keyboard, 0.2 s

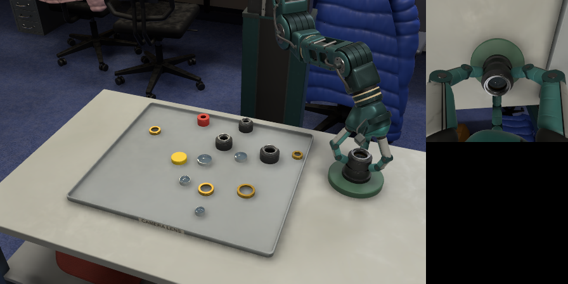R 337 690 841, 1 100 0, -55 1 84, 55, tips 0 -37 145, 31 18 143, -30 17 141. Base. Camera 755, -1 60 80, 100 1 0

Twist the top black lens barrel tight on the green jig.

> w1 z4 thumb 0 -1 1 index 1 1 3 middle -1 0 1
